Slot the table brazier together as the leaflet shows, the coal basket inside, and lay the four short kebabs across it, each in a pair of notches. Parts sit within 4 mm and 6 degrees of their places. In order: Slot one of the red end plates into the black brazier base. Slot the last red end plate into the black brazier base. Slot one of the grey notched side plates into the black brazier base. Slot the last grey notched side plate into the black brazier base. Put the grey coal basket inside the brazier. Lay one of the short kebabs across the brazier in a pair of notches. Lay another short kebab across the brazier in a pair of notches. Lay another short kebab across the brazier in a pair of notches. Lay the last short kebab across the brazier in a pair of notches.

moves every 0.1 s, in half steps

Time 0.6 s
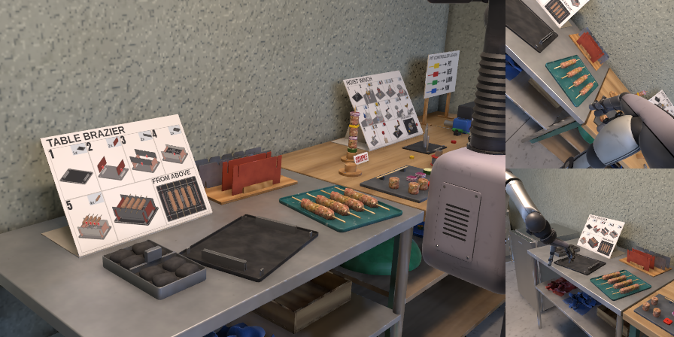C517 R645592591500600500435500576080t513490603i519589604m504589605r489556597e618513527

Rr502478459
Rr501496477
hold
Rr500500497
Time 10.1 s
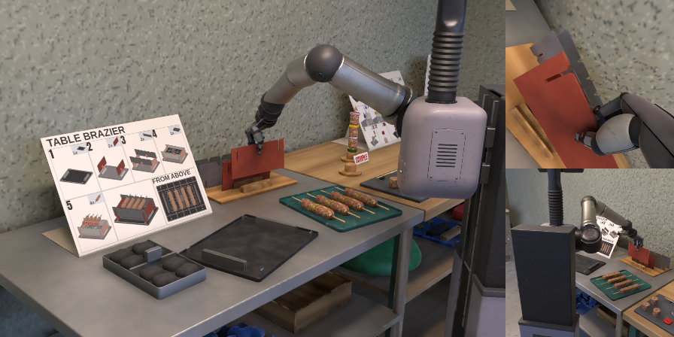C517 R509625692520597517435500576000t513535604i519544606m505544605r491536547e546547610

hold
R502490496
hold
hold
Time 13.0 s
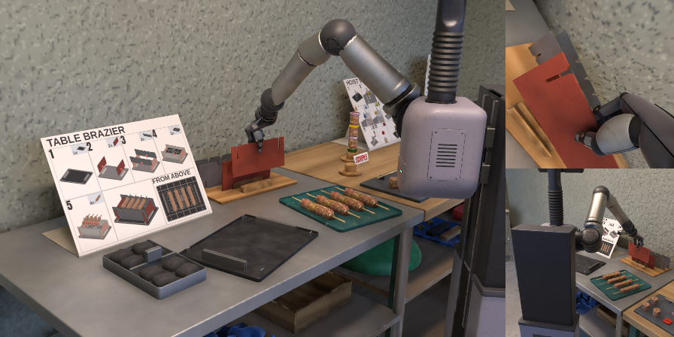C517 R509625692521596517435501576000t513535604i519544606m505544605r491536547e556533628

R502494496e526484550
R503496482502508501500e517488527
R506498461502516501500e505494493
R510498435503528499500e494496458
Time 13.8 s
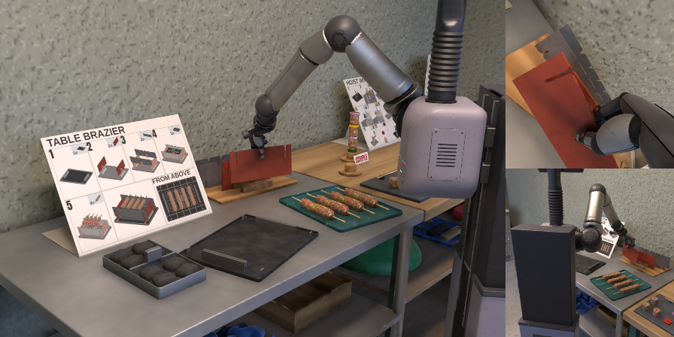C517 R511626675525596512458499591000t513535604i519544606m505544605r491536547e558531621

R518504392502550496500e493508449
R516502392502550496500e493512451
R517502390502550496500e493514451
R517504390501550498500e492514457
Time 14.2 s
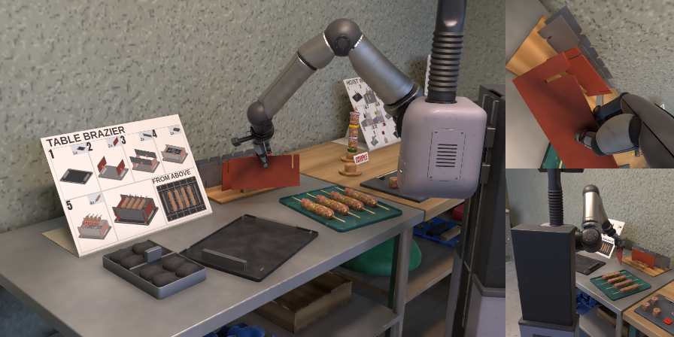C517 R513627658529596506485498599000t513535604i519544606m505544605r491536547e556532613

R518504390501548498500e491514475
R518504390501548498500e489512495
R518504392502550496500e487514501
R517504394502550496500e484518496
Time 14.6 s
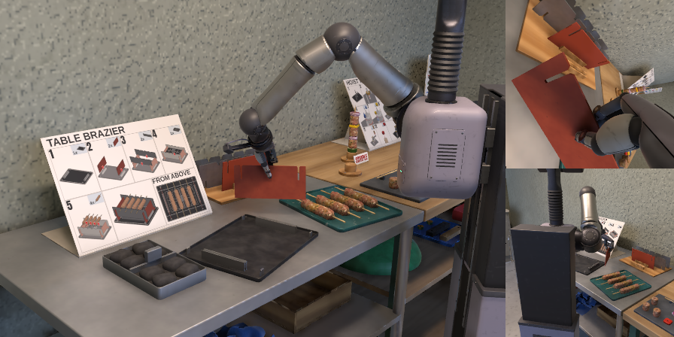C517 R516628642530595500509497600000t513535604i519544606m505544605r491536547e555534609

R517504394501550498500e484520497
R516504400501546498500t502530483e484520497
R515506413501540498500e484520502
R511510439501528498500e482520507
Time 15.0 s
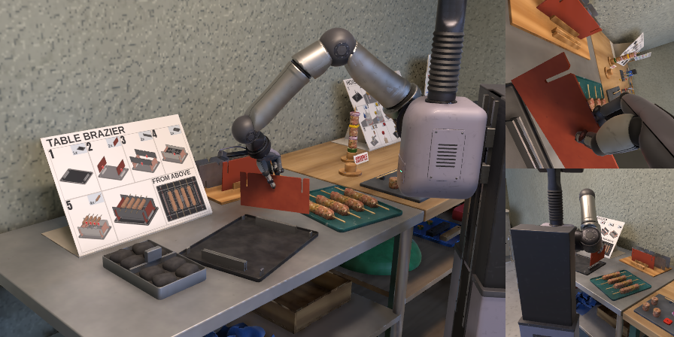C517 R518630623530595492539496592000t512535604i519544606m505544605r491536547e552538608

R507518464500516500500e482520512
R503514484500508500500e488514512
R503508493
hold
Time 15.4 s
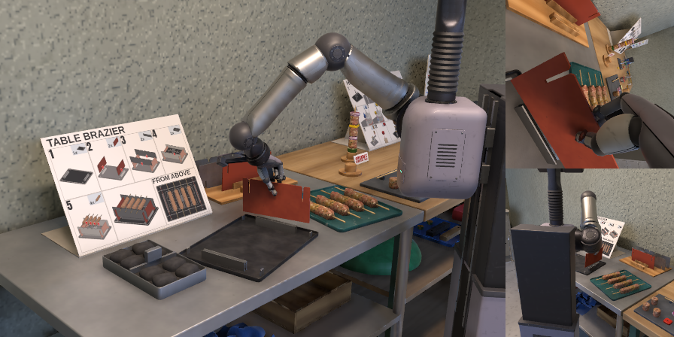C517 R519633618530595490545495589000t512535604i519544606m505544605r491536547e550540610

hold
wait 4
R502496501
hold
hold
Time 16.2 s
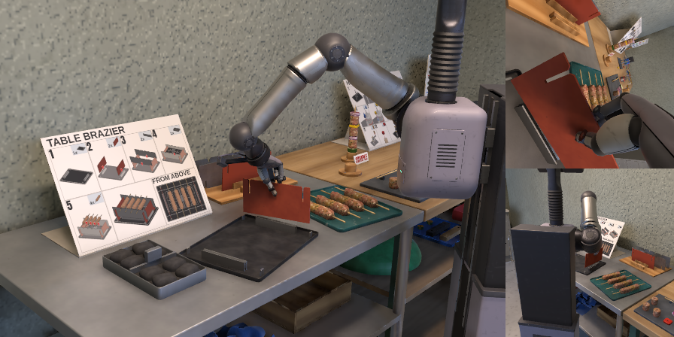C517 R519633619530595490545495589000t512535604i519544606m505544605r491536547e550540610

hold
R503498499501500498500
R503498497502500494500
R503502497505500493500
R502504496
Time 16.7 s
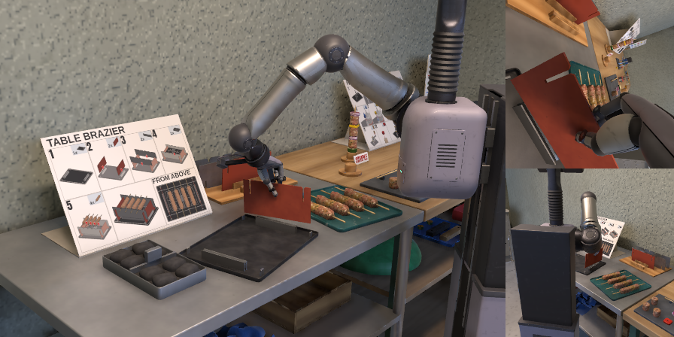C517 R519633619532594491545493589000t512535604i519544606m505544605r491536547e549541610

R501508498503500497500
R501510498
R502510501
R500510500
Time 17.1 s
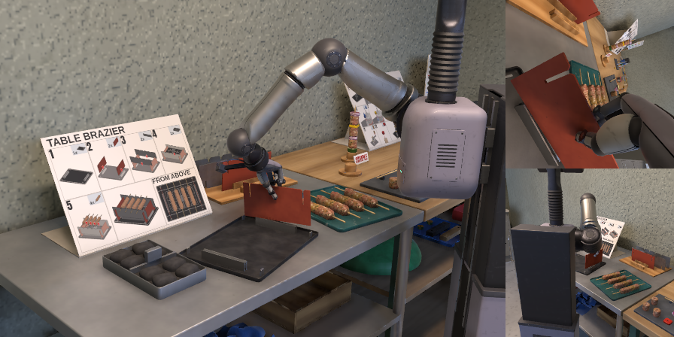C517 R519635619533594492545491589000t512535604i519544606m505544605r491536547e548544609

R500510500
R497510501
R497508501
R498508499501500503500
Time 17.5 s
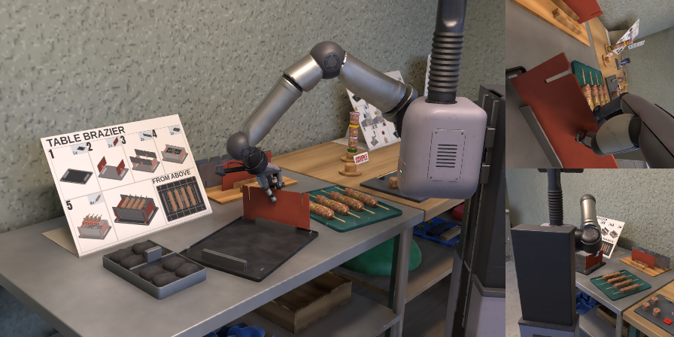C517 R519638619533594492545491589000t512535604i519544606m505544605r491536547e547545609

R503508497502500505500
R506510496504500506500
R509508495505500509500
R509508495505502509500
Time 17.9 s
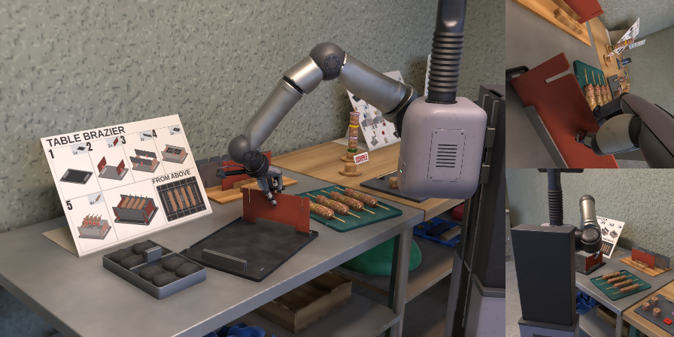C517 R519640619531595494545491589000t512535604i519544606m505544605r491536547e547546608

R507508494505500509500
R506508496e497502503
R503508497t502529484i496482491e495504511
hold
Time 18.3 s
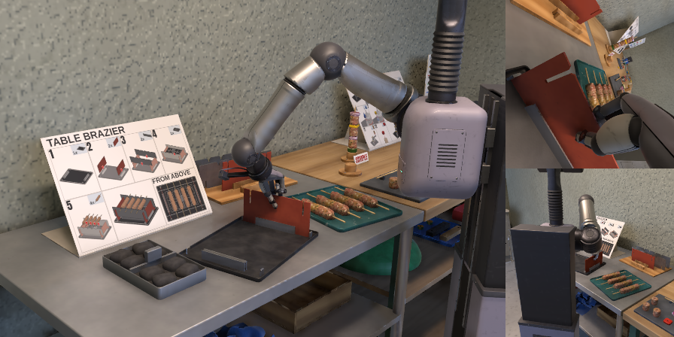C517 R520641618527596496546491588000t512535604i519544606m505544605r491536547e547545607

R500496500e501500498
R501496498i495484492
hold
hold
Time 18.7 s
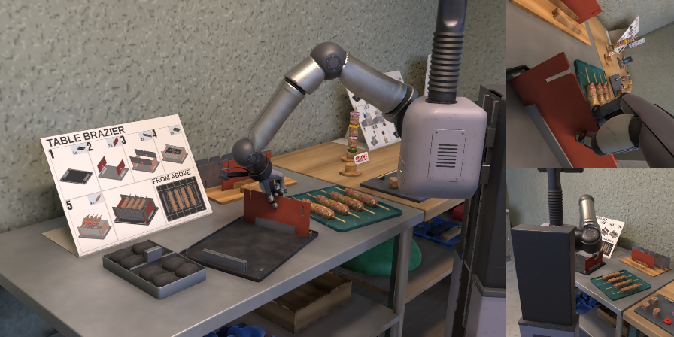C517 R520641618527596496546491588000t512534604i522544605m505544605r491536547e547545607

hold
hold
R501500498500500500500t501523489i495489495m500489494
Rt500508497i498496498m500496498
Rt500499500i501501500m500501500
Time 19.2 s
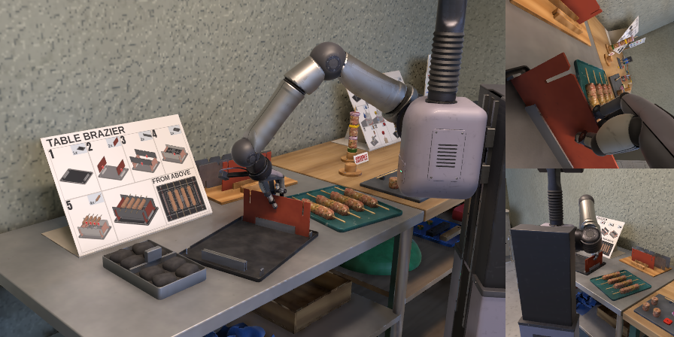C517 R520641618527596496546491588000t512534604i520545606m502544605r491536547e547545607

R503498499t500498500i502502500m503502500
Rt500497500i501503500m501503500
Rt500496500i500504500m501504500
Rt500489500i500511500m500511500r500499503
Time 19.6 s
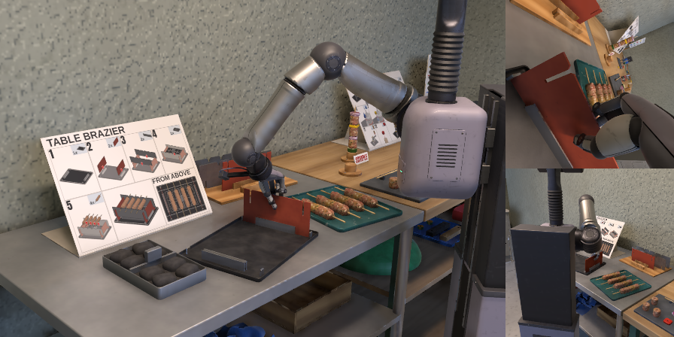C517 R520641618527596496546491588006t512530604i522549606m504548605r491536547e547545607

Rt500491500i499509500m501510500r500498505
Rr500498506
Rt500498500i498502500r500498505
Rr500499504
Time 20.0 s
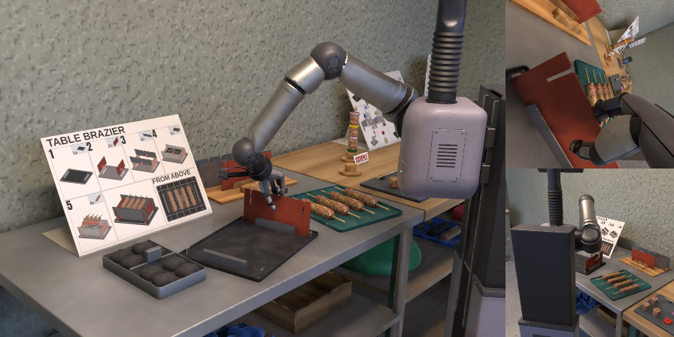C517 R520641618527596496546491588022t512522604i520556606m505557605r491534554e547545607

hold
hold
hold
R503470499
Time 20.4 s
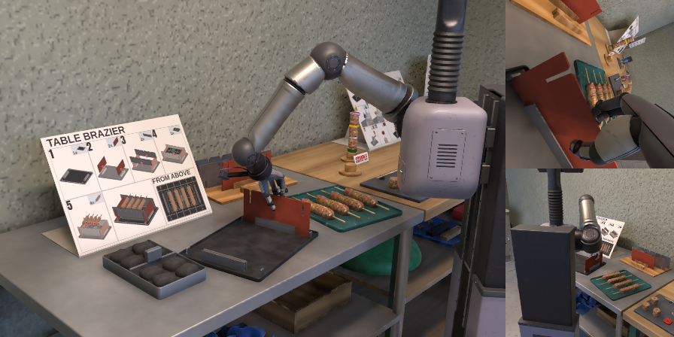C517 R520641618527596496546491588022t512522604i520556606m505557605r491534555e547545607

R501440503500498500500
R498416521499492502500
R491412546498480506500
R481434590496464509500e538442544
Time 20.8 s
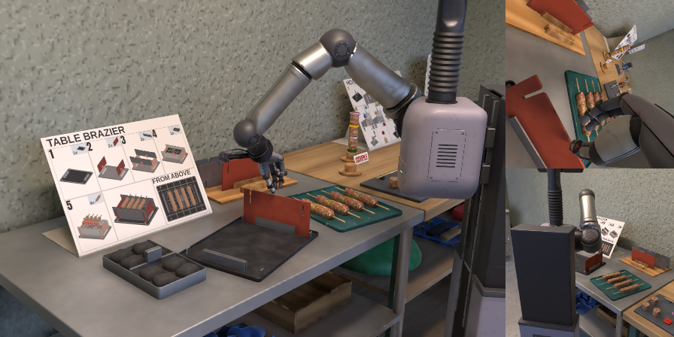C517 R519628623526597497540492591022t512522604i520556606m505557605r491534555e552538608

R471462629495448511500e532452562
R467484653493436512500e530462573
R465492663494432515500e529470580
R464494665494430515500
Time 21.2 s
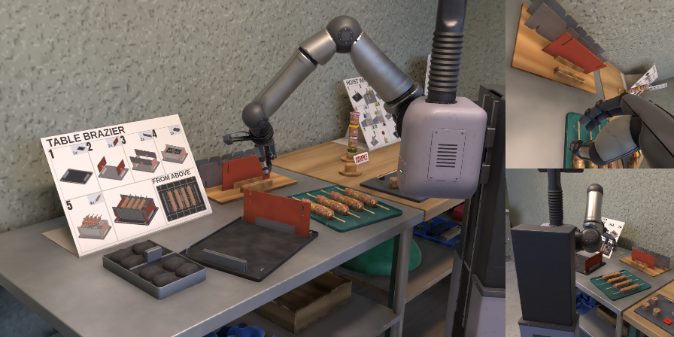C517 R514625644520598500512497599022t512522604i520556606m505557605r491534555e558531619

R464496665493430517500
R466496666493430517500
R465496668493430517500e534500608
R466496666495430517500e537512622
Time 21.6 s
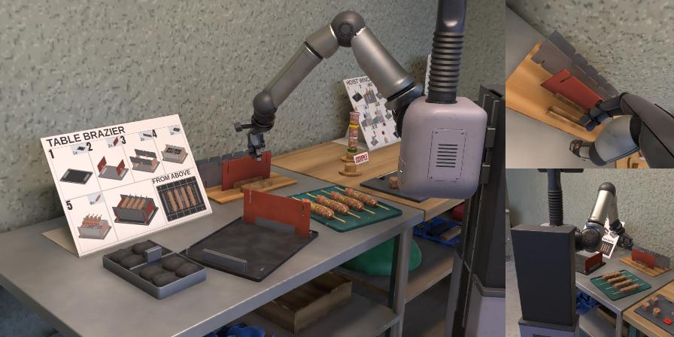C517 R507625675510600501468502595022t512522604i520556606m505557605r491534555e563529635

R466498662496432516500e545528634
R471500644496440516500
R477506621497452512500
R485514581499468508500
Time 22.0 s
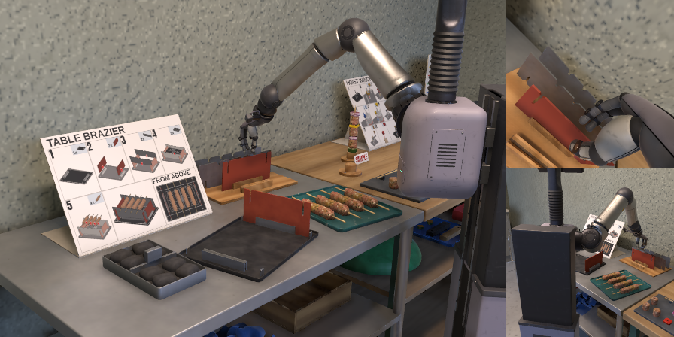C517 R502626698502600500439501579022t512522604i520556606m505557605r491534555e570534656

R492520544
R497518516501492503500
hold
hold
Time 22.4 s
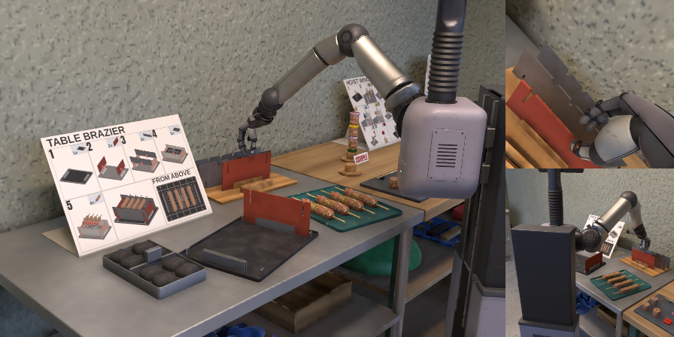C517 R501628702501600500435500576022t512522604i520556606m505557605r491534555e571538661

hold
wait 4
R499498497
hold
hold
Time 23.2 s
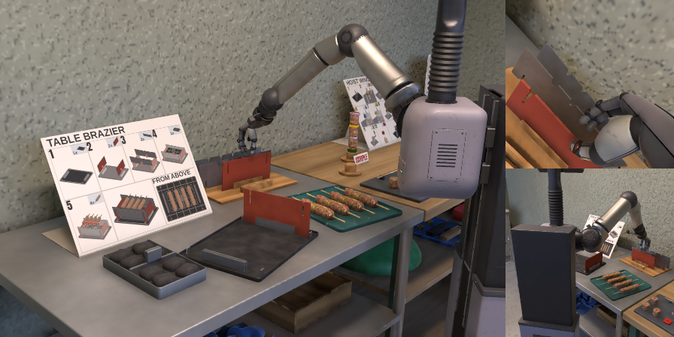C517 R501628702500600500435500576022t512522604i520556606m505557605r491534555e571538661

hold
R500512496
R501528494499500502500
R501542494
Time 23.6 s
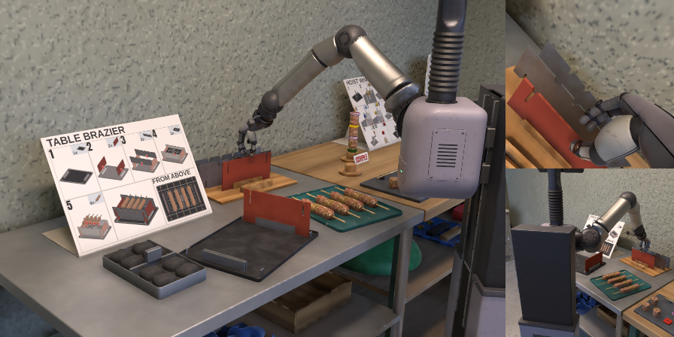C517 R501631702500600500435500576022t512522604i520556606m505557605r491534555e569539661

R500548496
R501544498e465520485
R501534498t500504500i500495500m500495500e472518488
R501522498t500505500i500494500e482512492
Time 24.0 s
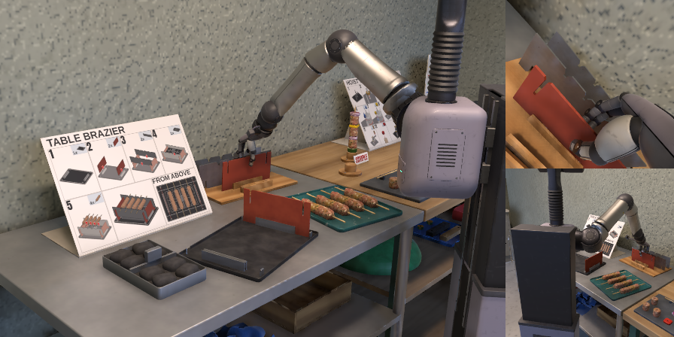C517 R500638701500600500435500576018t512524604i520554606m505555606r491534555e564542658

Ri500494500m500494500e489508495
Rt500504500i500493500m500494500
Rt500504500i500494500m500494500
Rt500504500i500493499m500494499
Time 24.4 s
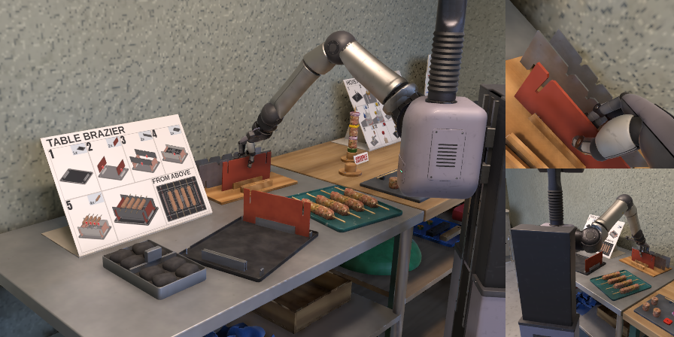C517 R500639701500600500435500576006t513529604i520547606m505548606r491534555e562543657

Rt500504500i500494499m500494499
Rt500504500i500498500m500495500
hold
Rt501512495i498494497m499496497r500500499
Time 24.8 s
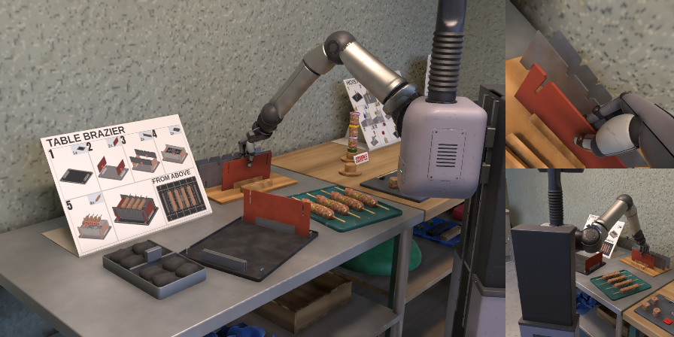C517 R500639701500600500435500576001t513531605i520545606m506544606r491534555e562543657

Rt503524489i496487494m499490493r500500498
Rt505532481i495483491m498486489
Rt504530483m498486491r500500497
Rt504531482i497483491m497486491
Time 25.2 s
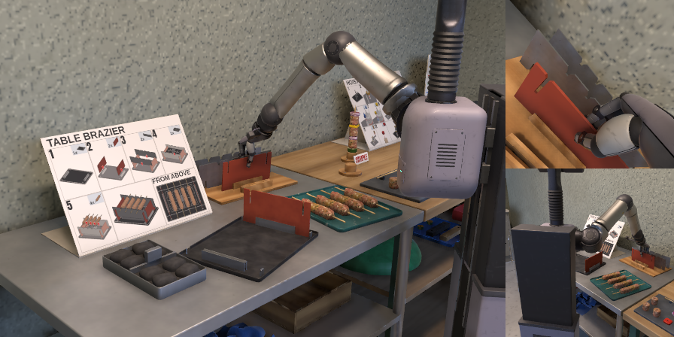C517 R500640702500600500435500576000t513533604i520543605m506543604r491534553e562543657

R502498496t504530483i496483492r500500498
Ri495484492r500500498
hold
Ri496483491r500500498
hold
Rr500501498
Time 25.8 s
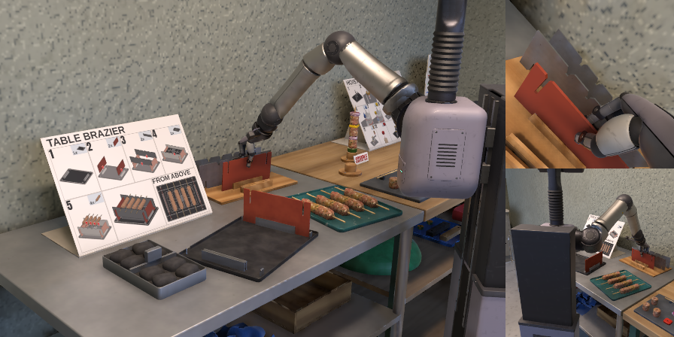C517 R500640701500600500435500576000t513533604i519543605m505543604r491534549e562543657

R503498497
hold
hold
R503498497r500501499
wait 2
R503474497
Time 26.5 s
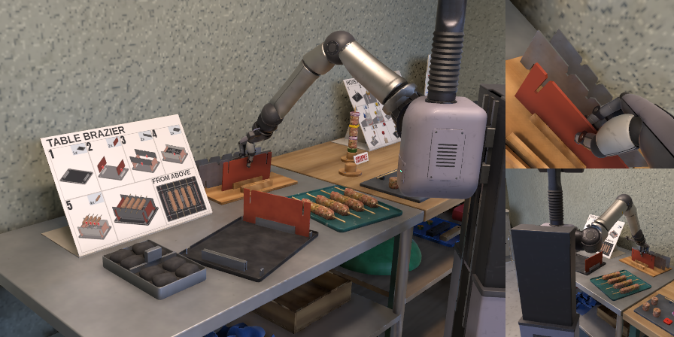C517 R500639701500600500435500576000t513533604i519543605m505543604r491536547e562543657

R503452497
R502428496
R504418495
R502428494e549478523
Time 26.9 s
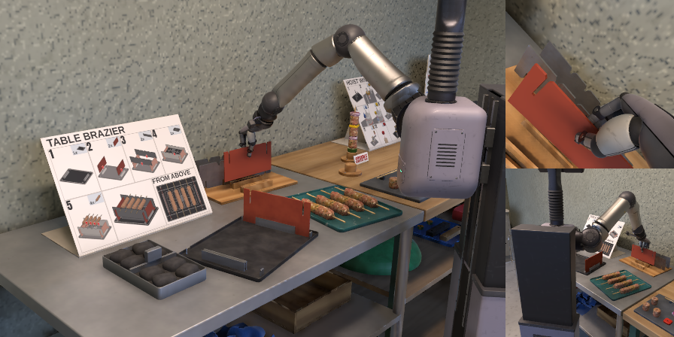C517 R501629701500600500435500576000t512533604i519542605m505543604r491536547e569538660

R502446496e536486518
R501468498e521494511
Re508498506
hold
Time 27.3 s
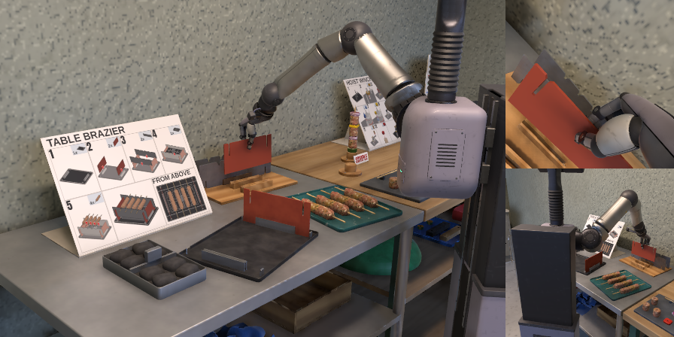C517 R501625701500600500435500576000t512533604i519542605m505543604r491536547e573536661

hold
hold
R493496475502492501500
R483496449502482501500e492494488
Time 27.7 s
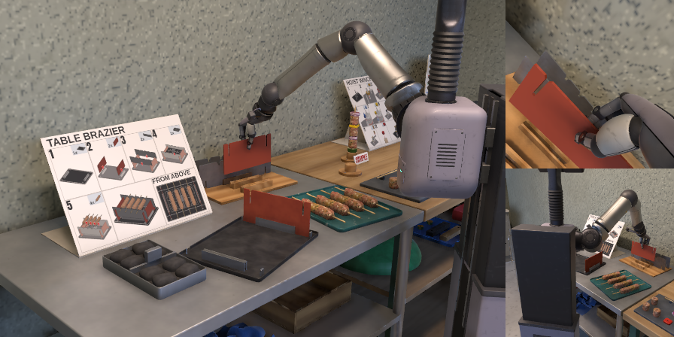C517 R500625700500600500433500575000t512533604i519543605m505543604r491536547e573536661

R470498418503470499500e487492479
R461498397503462499500e484492476
R458500384503456499500e481492474
R457500377502452501500
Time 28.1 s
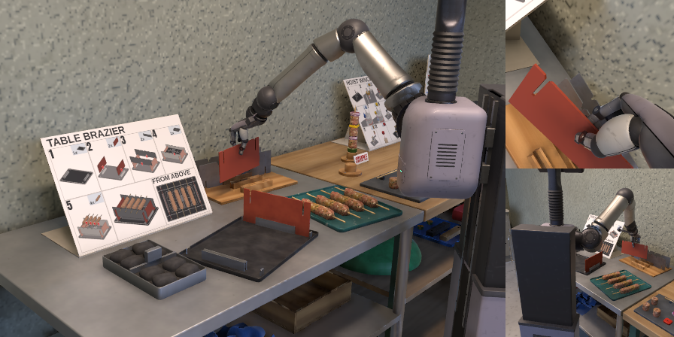C517 R493625684500600501419499559000t512533604i519543605m505543604r491536547e570535657

R460500374500452500500
R465498374500450500500
R472500373500452500500e482498475
R478500373502452501500e483498473
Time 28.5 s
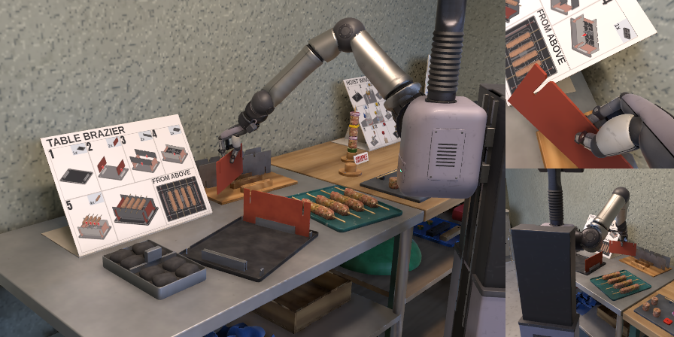C517 R487626666500600502407499537000t512533604i519542605m505543604r491536547e567534652

R485500372502452501500e485496470
R490498372502450501500e485494470
R498498371502450501500e486492466
R503500371501452503500e485492463
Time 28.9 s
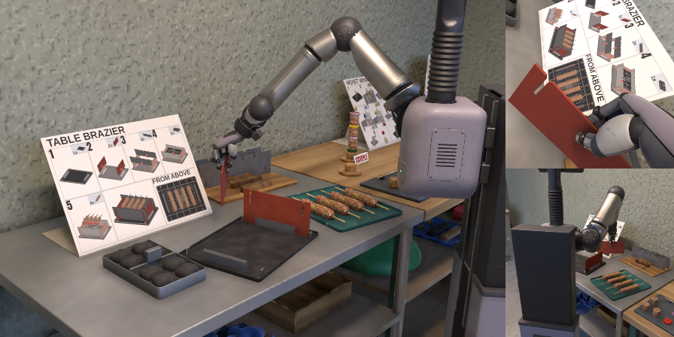C517 R485626643499600503400499506000t512533604i519542605m505543604r491536547e564533646

R507502371501452503500e487500479
R510502369500452500500e489514506
R509502371500452500500e487520516
R509500371499452502500e483520504
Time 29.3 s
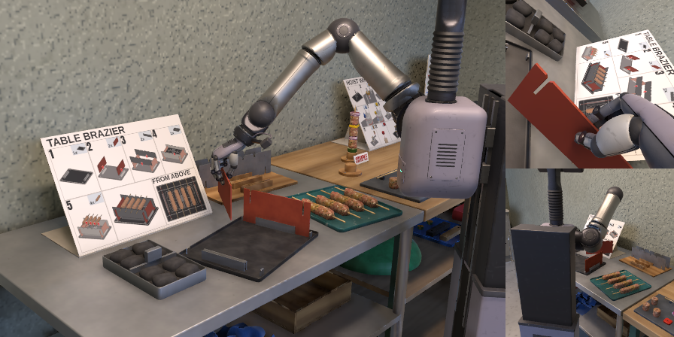C517 R485627622498600503402498479000t512533604i519542605m505543604r491536547e562534645

R507498371501450503500e476518490
R508498369501450503500e473522486
R508500369502452501500
R509500371501452503500
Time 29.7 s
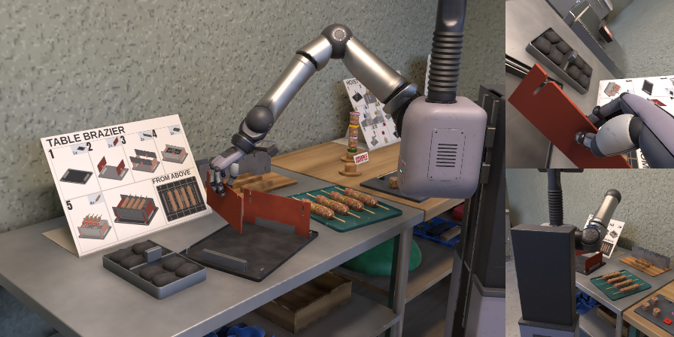C517 R486628600496600503412498453000t512533604i519542605m505543604r491536547e557537643

R508500373501452503500
R508500373501452503500
R507500371500452500500
R508500373500452500500
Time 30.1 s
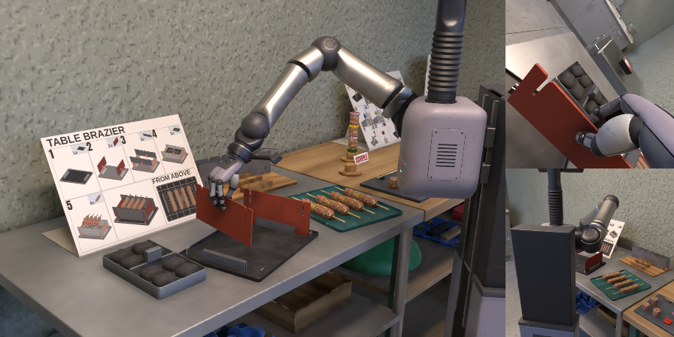C517 R486629580495600503428498431000t512533604i519542605m505543604r491536547e551545641

R507500386499456502500
R507504403499462502500
R506510435499474502500
R505516463
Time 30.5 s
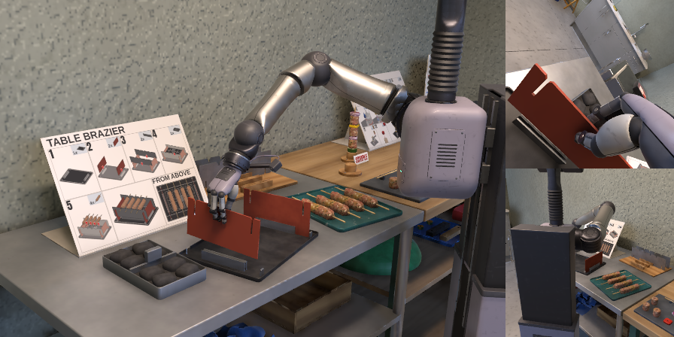C517 R487630565494600501443498418000t512533604i519542605m505543604r491536547e544554636

R504512484
hold
hold
hold
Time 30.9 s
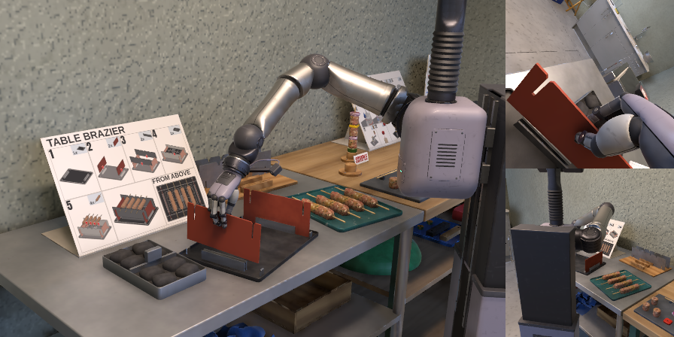C517 R487632564494600501444497417000t512533604i519542605m505543604r491536547e543556635

hold
hold
hold
R502496501
hold
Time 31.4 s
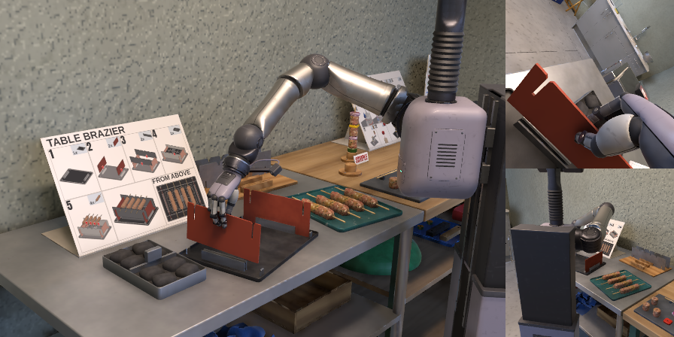C517 R487632564494600501444497417000t512533604i519542605m505543604r491536547e543556635

hold
hold
R503494499
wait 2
R505496498501500503500
R510496498502500505500e503492499
R512500497502498505500e503490497
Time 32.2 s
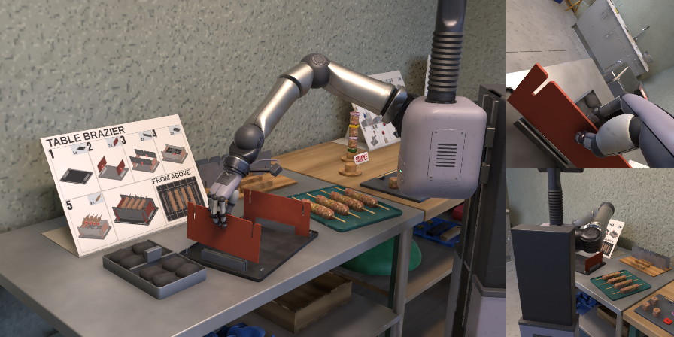C517 R487632564493600501444497417000t512533604i519542605m505543604r491536547e544555635

R512502498500498504500
R507506499
R504508500
R503510499
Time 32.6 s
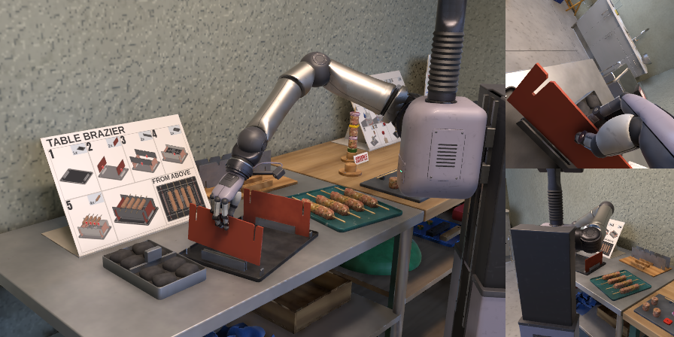C517 R488634564491600501445496417000t512533604i519542605m505543604r491536547e544555635

R504510500
R505510498t503529484m499486492r500501499
R506508496
R506508496
